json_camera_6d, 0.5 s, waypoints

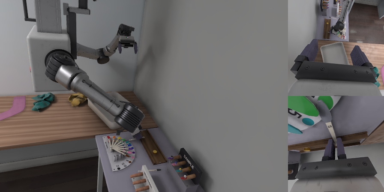R -34 259 1223, 37 74 56, -32 -47 83, 10. L -103 -299 1251, 17 90 -39, -95 5 -31, 94. Base. Camera 1614, 14 -88 -45
{"right": {"position": [-0.034, 0.259, 1.223], "rotation": [-0.873, 0.483, -0.062, -0.317, -0.468, 0.825], "gripper": 0.010}, "left": {"position": [-0.103, -0.299, 1.251], "rotation": [0.260, -0.423, -0.868, -0.950, 0.047, -0.308], "gripper": 0.094}, "base": [0.000, 0.000, 0.000]}

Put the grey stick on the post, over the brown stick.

{"right": {"position": [-0.030, 0.258, 1.224], "rotation": [-0.873, 0.483, -0.061, -0.316, -0.468, 0.825], "gripper": 0.000}, "left": {"position": [-0.103, -0.299, 1.251], "rotation": [0.260, -0.423, -0.868, -0.950, 0.047, -0.308], "gripper": 0.094}, "base": [0.000, 0.000, 0.000]}
